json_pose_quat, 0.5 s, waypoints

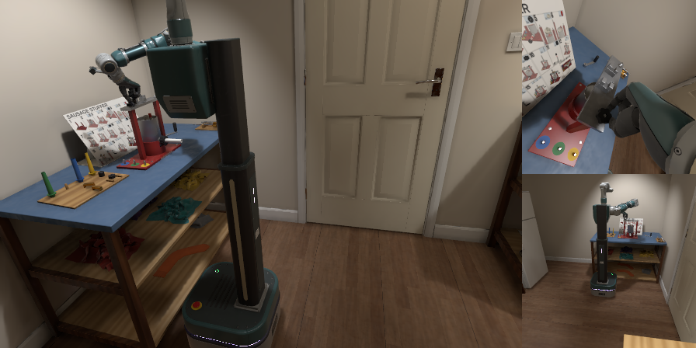R 527 -271 1056, 0 -1 -100, -1 -100 1, 0, tips 1 42 120, 16 61 124, 7 45 62, -10 43 56, -22 42 51. Base. Camera -515 966 1349, 29 -86 -43, -95 -29 -7
{"arm": {"position": [0.527, -0.271, 1.056], "rotation": [0.006, 1.000, -0.007, -0.001], "gripper": 0.000, "thumb": [0.001, 0.042, 0.120], "index": [0.016, 0.061, 0.124], "middle": [0.007, 0.045, 0.062], "ring": [-0.010, 0.043, 0.056], "little": [-0.022, 0.042, 0.051]}, "base": [0.000, 0.000, 0.000]}

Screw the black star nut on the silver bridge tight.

{"arm": {"position": [0.529, -0.269, 1.056], "rotation": [0.004, 1.000, -0.004, -0.002], "thumb": [0.016, 0.049, 0.119], "index": [0.018, 0.047, 0.120], "middle": [0.007, 0.045, 0.064], "ring": [-0.010, 0.043, 0.057], "little": [-0.021, 0.041, 0.052]}, "base": [0.000, 0.000, 0.001]}
